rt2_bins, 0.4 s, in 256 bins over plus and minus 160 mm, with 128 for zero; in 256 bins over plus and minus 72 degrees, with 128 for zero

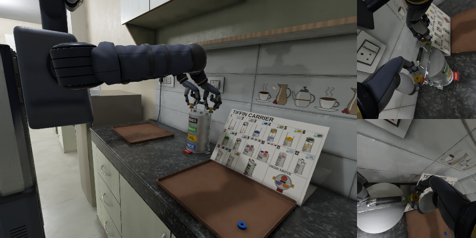R 703 -108 269, 0 0 -100, 81 -58 0, 19, tips 15 30 124, 24 64 125, 6 65 125, -10 42 56, -22 42 51. L 705 48 269, 0 0 -100, -59 81 0, 19, tips 16 -30 124, 24 -64 125, 6 -65 125, -10 -42 56, -22 -41 51. Base. Camera -25 -743 426, 61 76 -23, 78 -62 4

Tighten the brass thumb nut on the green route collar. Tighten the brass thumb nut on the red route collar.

0 128 128 128 128 128 120 245 128 127 128 128 129 129 128 129 128 128 129 127 128 128 128 128 128 128 128 128 127 243 128 127 128 128 128 128 128 128 128 128 127 128 128 128 128 128 128 128
